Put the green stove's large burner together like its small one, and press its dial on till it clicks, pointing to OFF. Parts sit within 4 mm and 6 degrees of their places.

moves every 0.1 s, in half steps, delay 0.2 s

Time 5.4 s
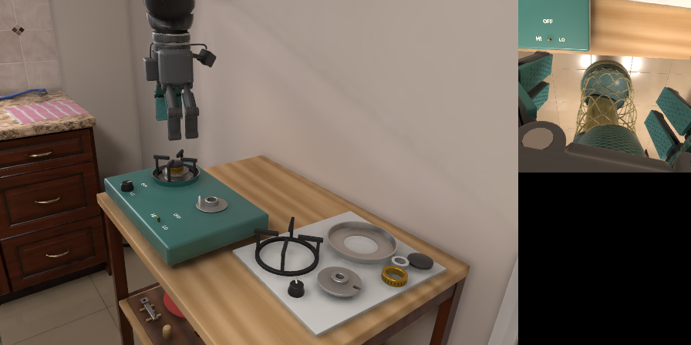C524 R462562437500600500539500408112e463461324

hold
B500500504
B500500514
B499500528
R498500504 B498500542
B498500554
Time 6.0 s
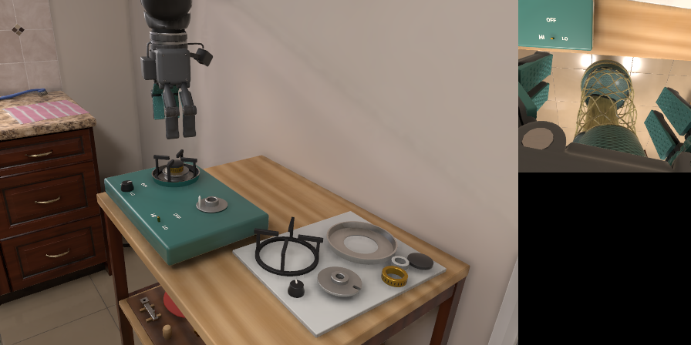C524 R460562439500600501541501409112e463461326

R497500502 B498500564
B498500570
R498500501 B498500573
B498500573
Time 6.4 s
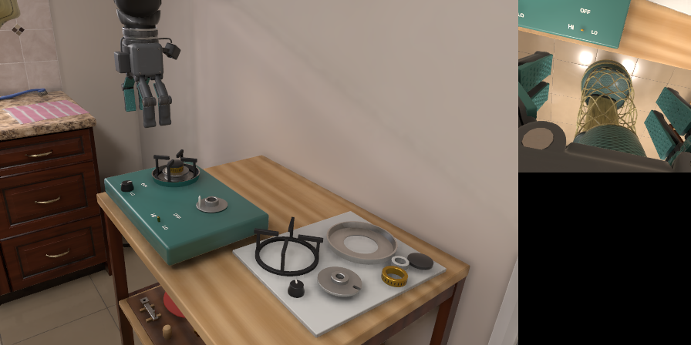C524 R442562455500600501556501417112e465461342

B497500571
B497500566
B498500557
B499500546
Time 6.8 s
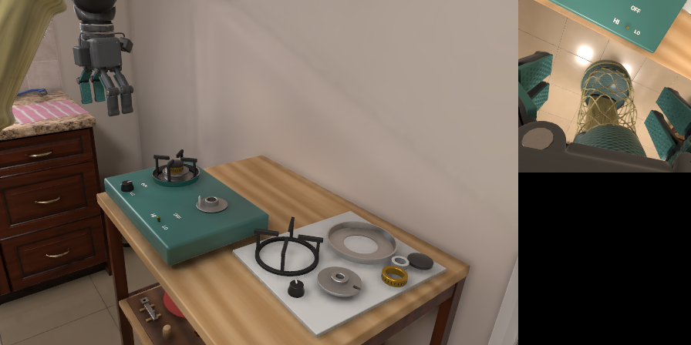C524 R416562469500600500573500431112e463461364

R502500499 B499500534
B499500520
R502498498
R504498497
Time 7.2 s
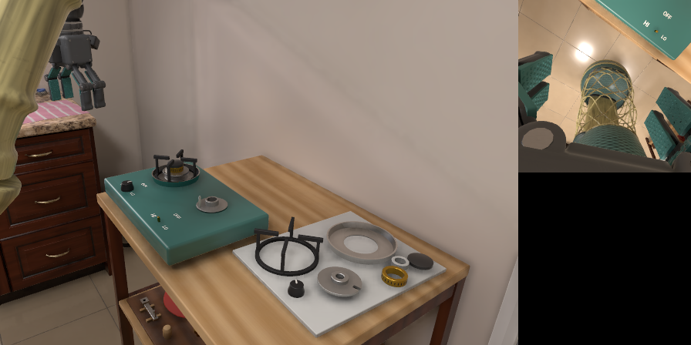C524 R399562475500600500581500441112e459461378

hold
hold
hold
hold
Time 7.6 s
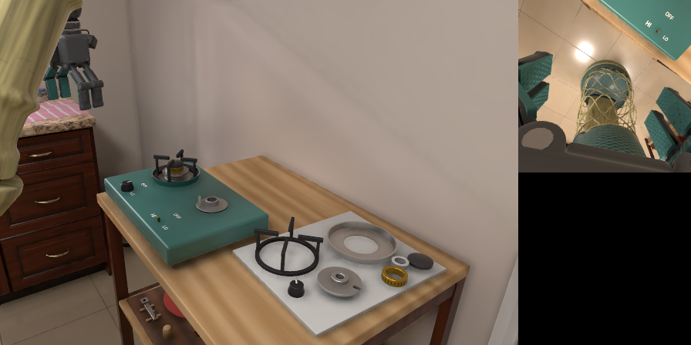C524 R399562475500600500581501441112e458461379

E486500
E460499
E426498
E397497
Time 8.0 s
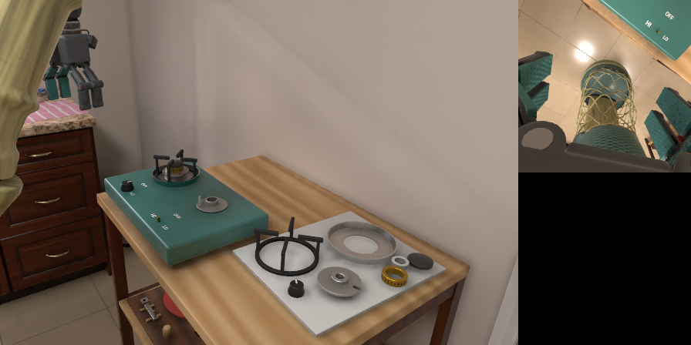C524 R399562475500600500581501441112e458461379

E380497
E381497
E399498
E433498
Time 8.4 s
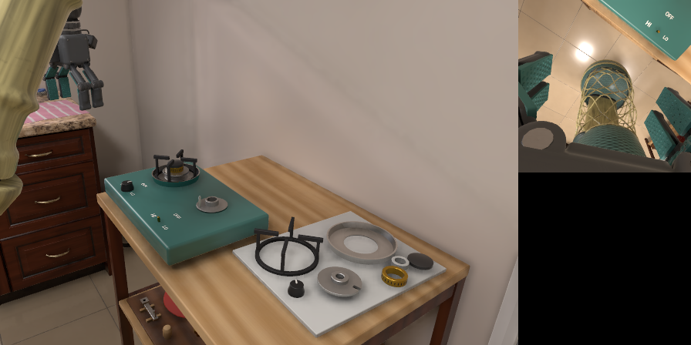C524 R399562475500600500581501441112e458461379

hold
hold
hold
hold
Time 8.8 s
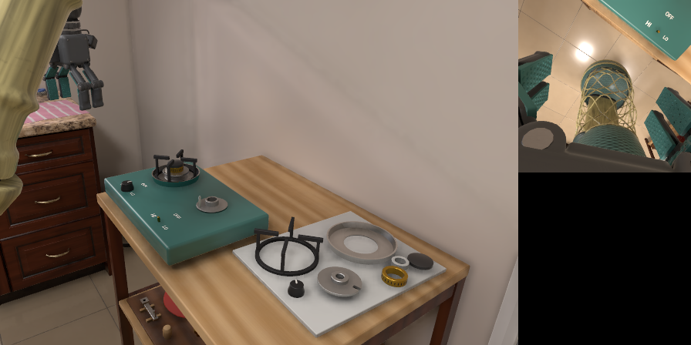C524 R399562475500600500581501441112e458461379

hold
hold
R528512495500504500460
R559524490502508501460
R583532487502510504460e553512474
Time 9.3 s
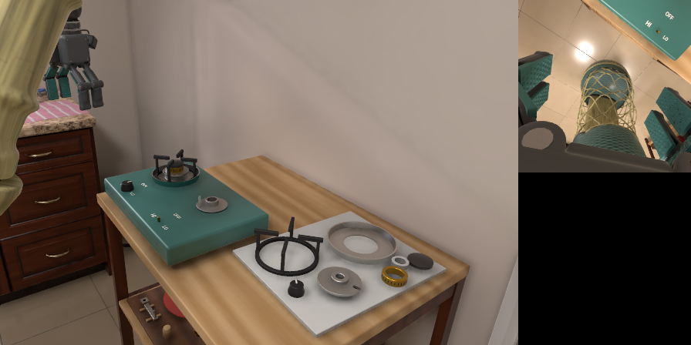C524 R400562475500600500581501441112e458461379

R592536484502512504460e559516473
R596540485502514501460e555514471
R596540485502516501465e552514468
R595540484503516502500e550516467
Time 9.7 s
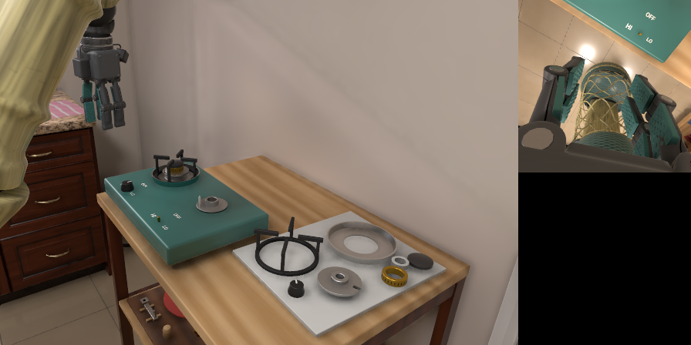C524 R415568473498600502576503436057e468463374

R599540485503518502500e549516466
R598538483503518502500e546516466
R596538485503518502500e543518467
R594538486504520501500e540518467
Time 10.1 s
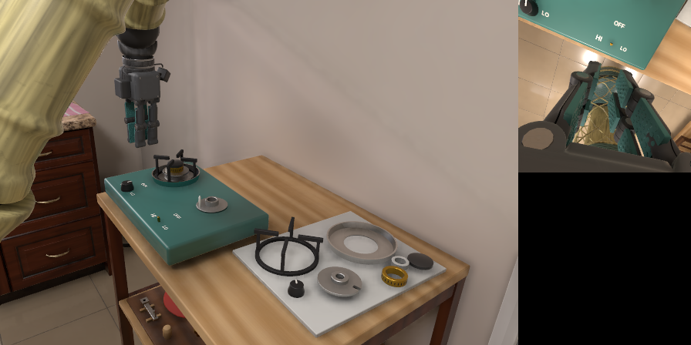C524 R440578469496600504566506425022e480467367

R596538485504520501500
R596538485503520502500
R595540487503520502500e537520472
R595540487504522501500e537522472
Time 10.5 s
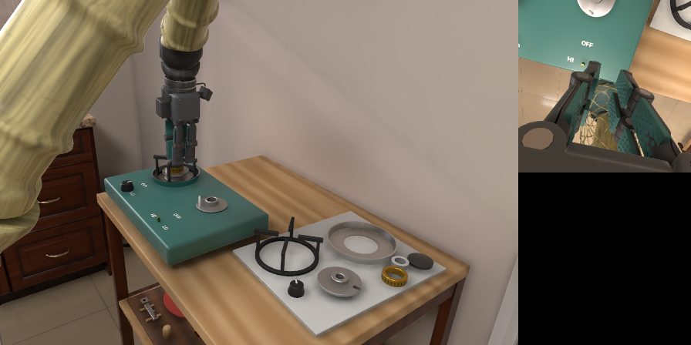C524 R461587466494599508555510417022e490472359

R596540485504522501500e537522472
R596538485506522502500e534522473
R596538485506522499500e533524474
R595538487506520499500e531524478
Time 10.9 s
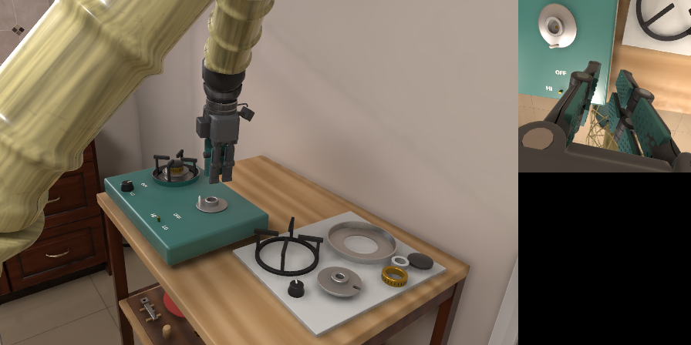C524 R482596463493599512540514410022e499477353

R597538488504520501500e529526479
R595538487504520501500e530526482
R595540487506522499500e529526484
R596538485506522499500e529528484
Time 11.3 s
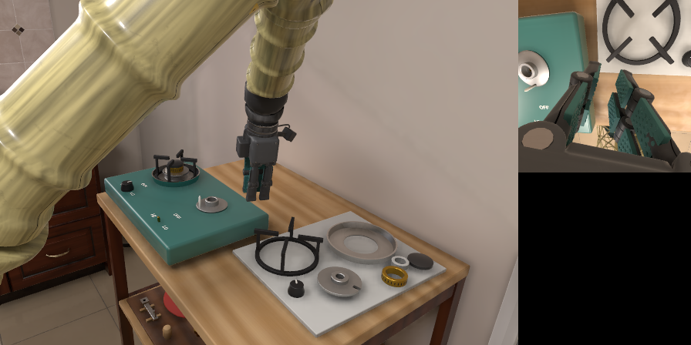C524 R501603460495598517527517405022e506483348

R598538486506520499500e528532485
R598540486506518499500e528532488
R598540486506518499500e529534491
R595538487504518498500e529536491
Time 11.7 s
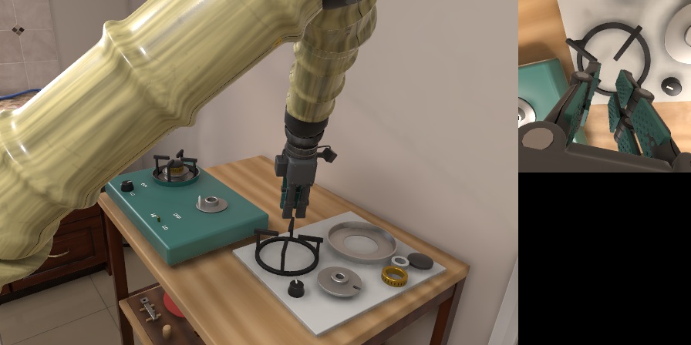C524 R525613456497598522511522403022e513490344

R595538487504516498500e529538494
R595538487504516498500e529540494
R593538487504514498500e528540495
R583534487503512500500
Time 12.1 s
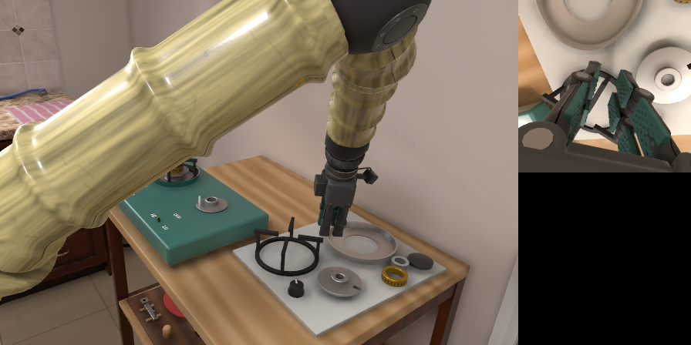C524 R547622453500597525498525403022e520499342

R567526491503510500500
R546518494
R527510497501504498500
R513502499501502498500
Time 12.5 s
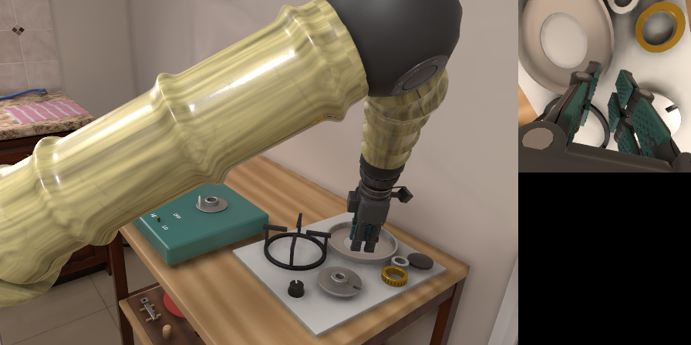C524 R564629450502596526490527404022e526507341

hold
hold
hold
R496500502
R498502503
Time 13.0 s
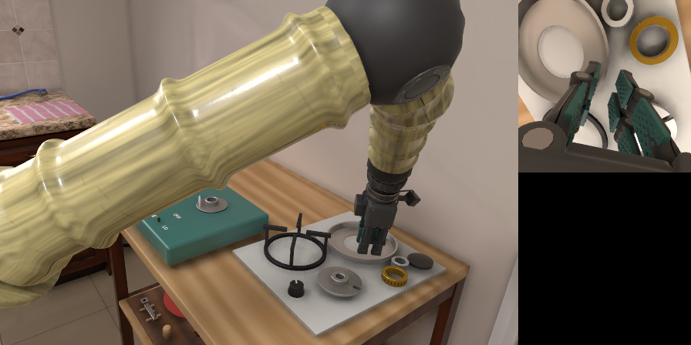C524 R566630450503596527489527404022e527509340

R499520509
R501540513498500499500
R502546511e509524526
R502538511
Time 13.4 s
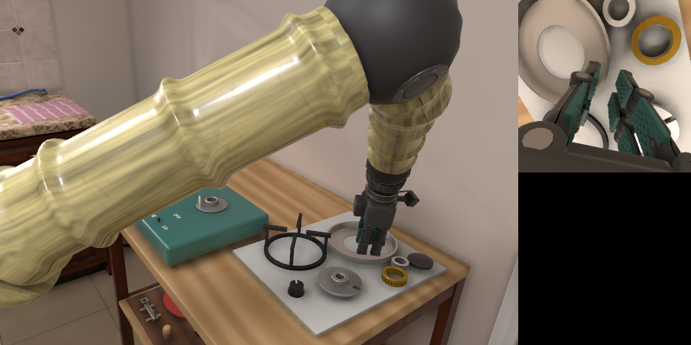C524 R566631450503596527489527404022e527510342

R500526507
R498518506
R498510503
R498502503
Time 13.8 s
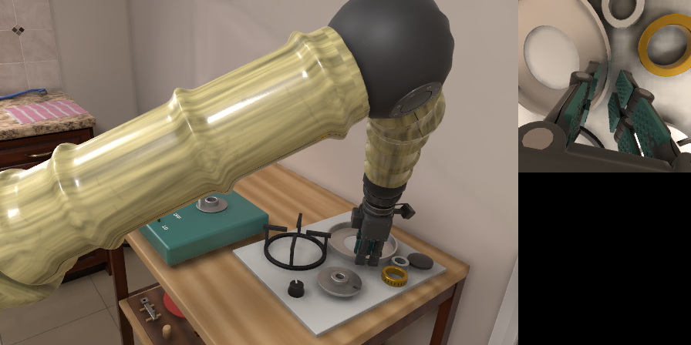C524 R567640453503596526489526404022e529514347

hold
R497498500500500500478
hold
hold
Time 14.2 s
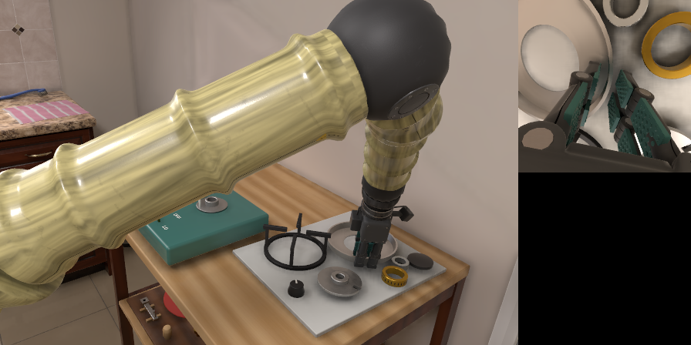C524 R567642454503596526489526404022e529515348

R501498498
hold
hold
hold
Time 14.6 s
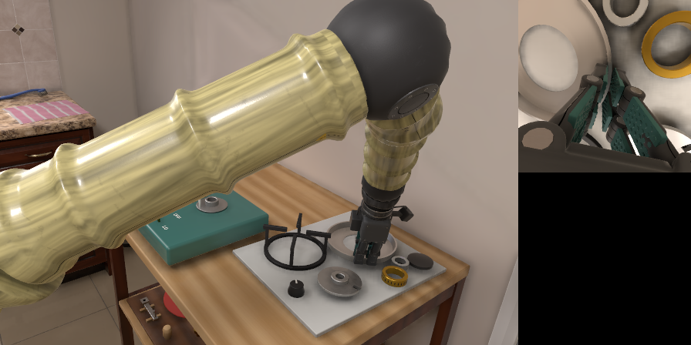C524 R567642454503597526489526404007e529515348

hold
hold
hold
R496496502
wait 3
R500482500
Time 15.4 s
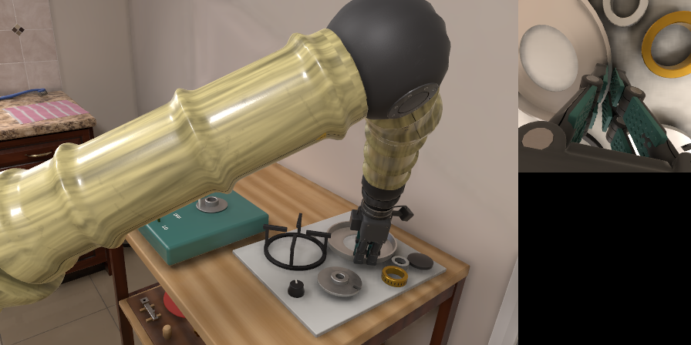C524 R566641454503597526489526404006e529514349

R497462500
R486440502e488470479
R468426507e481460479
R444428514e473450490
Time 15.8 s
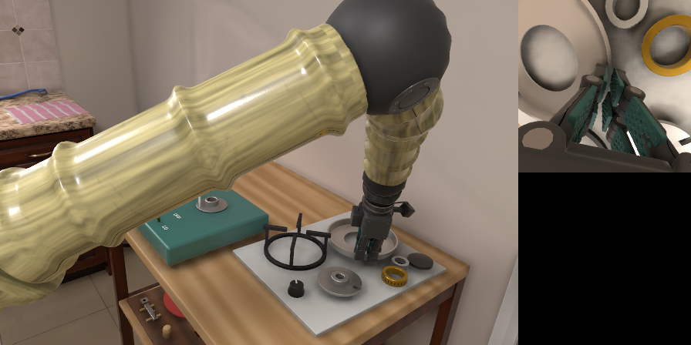C524 R567638454503597526489526404006e528512347

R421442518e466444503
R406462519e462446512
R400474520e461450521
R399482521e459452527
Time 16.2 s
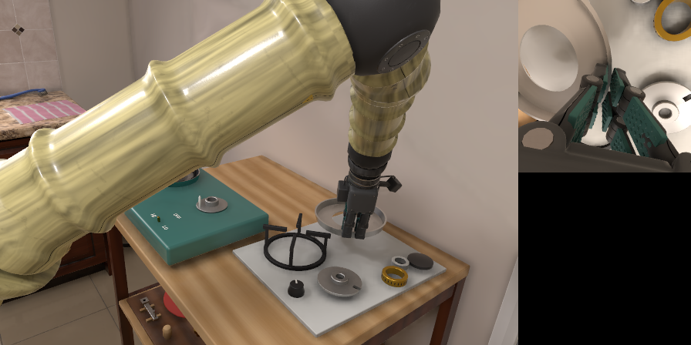C524 R555624456503596526489526404006e522502346

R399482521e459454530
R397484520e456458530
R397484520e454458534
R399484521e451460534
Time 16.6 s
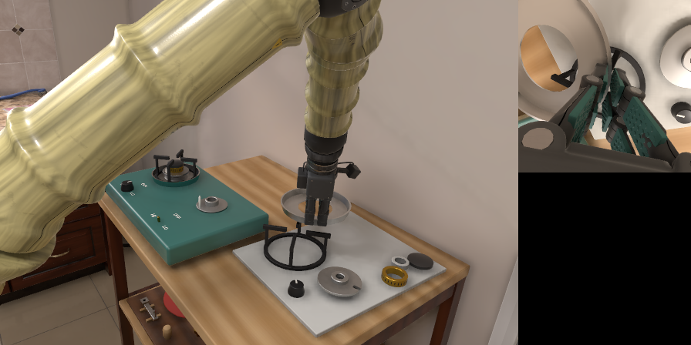C524 R534619461504597526489526404006e512491352

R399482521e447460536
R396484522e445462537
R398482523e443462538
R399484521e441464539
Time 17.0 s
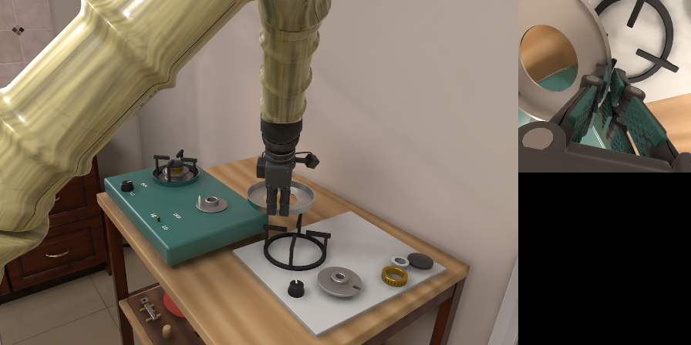C524 R512617465503597526489526404006e501481360

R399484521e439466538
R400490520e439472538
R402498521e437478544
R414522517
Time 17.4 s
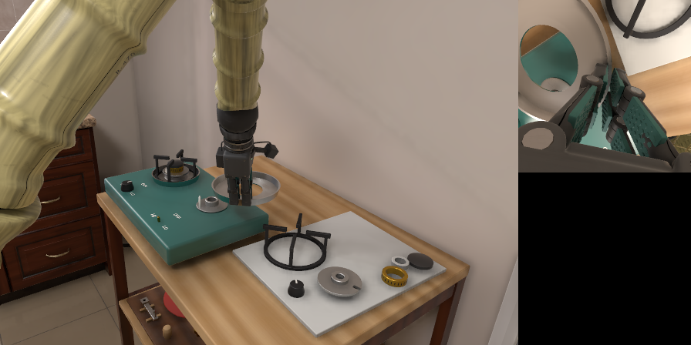C524 R489613470503597526489526404006e487473369

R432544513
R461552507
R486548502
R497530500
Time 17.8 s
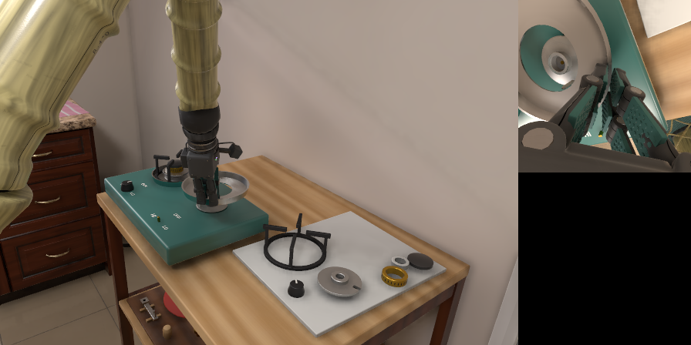C524 R471618474503597526489526404006e473470382

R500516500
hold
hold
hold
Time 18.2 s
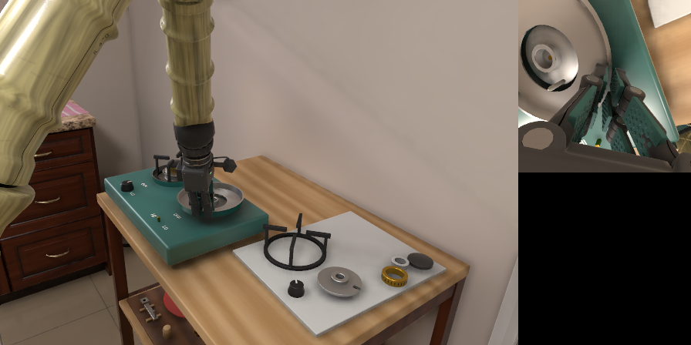C524 R469625475503597526490526404006e470472389

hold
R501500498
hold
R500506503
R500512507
